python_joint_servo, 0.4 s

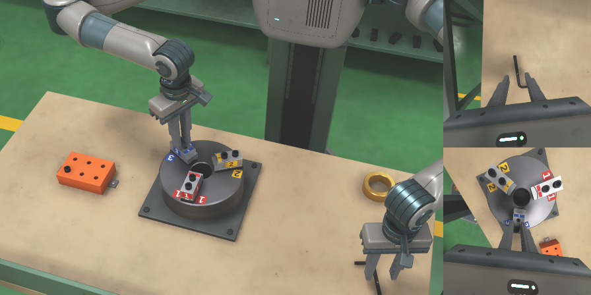R joints 88 46 -86 121 -90 93 15, 511 -207 130, -1 0 -100, 87 -50 -1, 19. L joints 89 43 -101 84 90 -79 59, 680 316 44, 0 0 -100, 32 -95 0, 44. Torso joints 731. Base. Camera 1361 172 1137, -63 -21 -75, -30 95 -1
right.servo_j([1.528, 0.797, -1.501, 2.111, -1.567, 1.625, 0.266])
right.gripper.move(0.019)
left.servo_j([1.548, 0.746, -1.756, 1.461, 1.573, -1.371, 1.037])
left.gripper.move(0.044)
torso.move(0.731)
base.move(0.000, 0.000, 0.000)

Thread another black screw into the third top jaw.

right.servo_j([1.556, 0.876, -1.513, 2.183, -1.556, 1.610, 0.265])
left.servo_j([1.560, 0.757, -1.753, 1.482, 1.575, -1.379, 1.048])
torso.move(0.725)
base.move(0.002, 0.000, 0.002)
